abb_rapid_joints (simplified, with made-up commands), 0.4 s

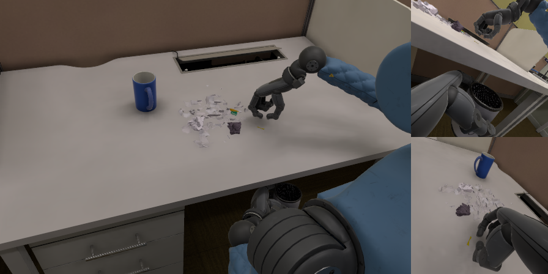R joints 78 23 -56 88 -116 79 -159, 620 -54 790, -23 9 -97, 80 59 -13, 0, tips 17 35 108, 25 58 109, 6 44 75, -13 40 67. L joints -2 12 -24 118 53 -39 26, 407 -20 667, -9 -92 -38, -100 10 0, 70, tips 17 -1 124, 28 -91 126, 6 -84 125, -16 -84 121. Torso joints 183. Camera -43 479 1449, 66 -34 -67, -41 -91 5
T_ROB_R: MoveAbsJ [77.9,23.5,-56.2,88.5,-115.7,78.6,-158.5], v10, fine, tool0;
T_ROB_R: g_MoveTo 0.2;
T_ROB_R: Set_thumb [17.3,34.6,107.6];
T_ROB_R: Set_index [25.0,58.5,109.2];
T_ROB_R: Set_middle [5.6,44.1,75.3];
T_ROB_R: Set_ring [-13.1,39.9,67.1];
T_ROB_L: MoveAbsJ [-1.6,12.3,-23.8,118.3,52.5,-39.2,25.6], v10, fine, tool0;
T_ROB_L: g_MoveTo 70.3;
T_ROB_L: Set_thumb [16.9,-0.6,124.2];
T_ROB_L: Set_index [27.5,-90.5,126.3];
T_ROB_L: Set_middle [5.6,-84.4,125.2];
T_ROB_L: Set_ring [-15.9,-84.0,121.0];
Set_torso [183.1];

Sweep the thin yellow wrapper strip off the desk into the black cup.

T_ROB_R: MoveAbsJ [77.1,22.3,-57.5,86.1,-112.5,77.2,-167.7], v60, fine, tool0;
T_ROB_R: g_MoveTo 0.4;
T_ROB_R: Set_thumb [17.3,34.9,108.1];
T_ROB_R: Set_index [24.8,58.7,109.3];
T_ROB_R: Set_middle [5.6,44.1,75.1];
T_ROB_R: Set_ring [-13.1,39.9,67.2];
T_ROB_L: g_MoveTo 55.8;
T_ROB_L: Set_thumb [16.9,-8.8,124.7];
T_ROB_L: Set_index [27.6,-90.3,126.3];
T_ROB_L: Set_middle [5.6,-76.0,124.2];
T_ROB_L: Set_ring [-16.0,-82.9,121.0];
